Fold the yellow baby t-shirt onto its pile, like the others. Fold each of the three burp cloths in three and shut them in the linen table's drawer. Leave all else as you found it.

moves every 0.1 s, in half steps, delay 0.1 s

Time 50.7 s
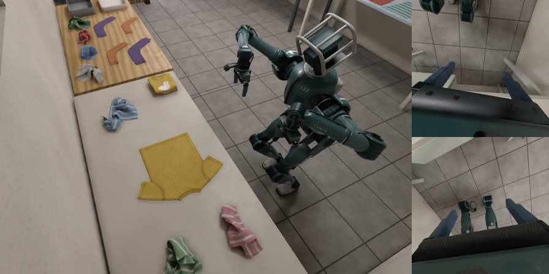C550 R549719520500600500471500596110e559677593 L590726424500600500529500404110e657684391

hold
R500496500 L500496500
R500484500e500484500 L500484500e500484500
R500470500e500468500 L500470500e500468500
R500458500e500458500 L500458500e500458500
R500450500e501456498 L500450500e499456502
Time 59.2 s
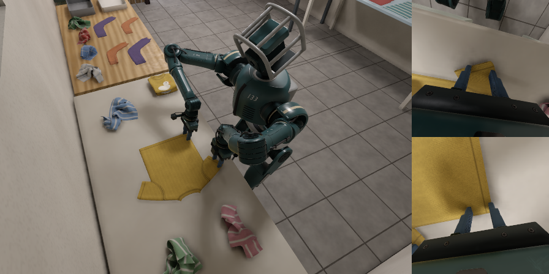C550 R476753462481598491457500590037e459673532 L514753419485599493542500409039e535653365

L498506499
R500506500
L498506499
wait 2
R501506498500500500496 L498504499500500500496
hold
R502506497498500499494 L498504499502500501490
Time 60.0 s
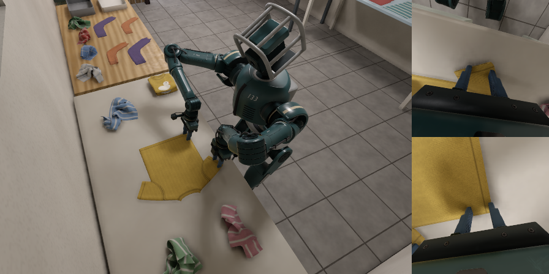C550 R476753462481598492457500590034e459673532 L514753419485599492542500409039e535653365

R503506495
R503506495500500500494 L500504500500498500494
hold
R502506497498500499494 L500504500500500500494
R503504495
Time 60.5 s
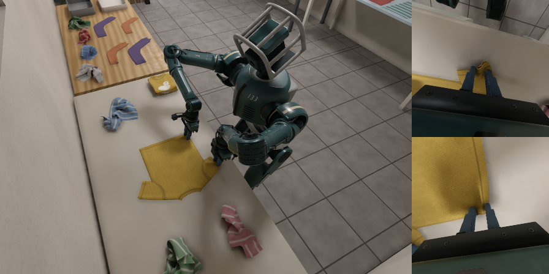C550 R476753461480598491457499590022e459673530 L514753419484599493543500410023e535653364

R503506495500500497494 L500506500500500500494
hold
R502506497500500500497 L500504500500500500496
R503506495
R503506495 L500504497500500500495
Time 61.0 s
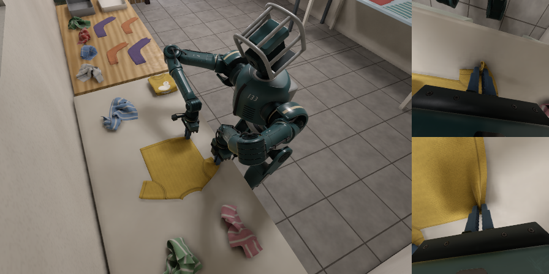C550 R476753460481598491458500591008e459673530 L514753419484598492543500410006e535653365

R502506497
R502506497 L500506500
hold
hold
L501504498
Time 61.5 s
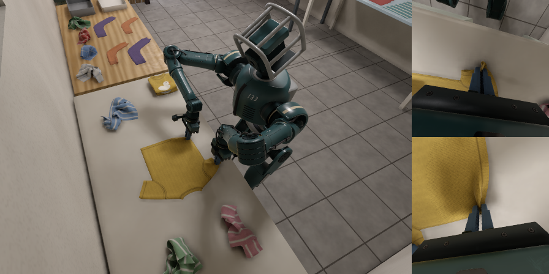C550 R477753459481598491458500591008e459673528 L514753419484598492543500410004e534653365

hold
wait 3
R498502499501500496500 L497496498502500497500
R498498499503500492500 L493486495502500494500
R497494498504500491495 L489478495503500492500
R495490497504500491500 L489472495505500493500
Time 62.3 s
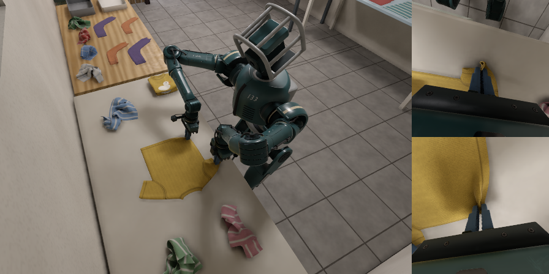C550 R477752459484598493458500591007e459673529 L513751418487599493543500410003e536652364

R494488498504500491500 L486468495505502493500
R494486498504500491500 L483468493503500492500
R492486497505500489500 L478468489504500491500
R491486496506500487500 L475468487504500491500
R489486495506500487500 L473468486504500491500
